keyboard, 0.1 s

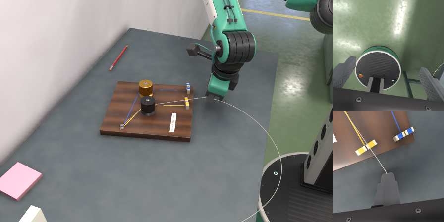R 128 557 685, -15 94 30, 28 -25 93, 0. L 478 316 204, 0 100 0, -95 0 32, 110. Camera 603, 1 67 75, 100 -1 0

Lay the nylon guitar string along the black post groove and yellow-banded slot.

R> f3 s2 j1
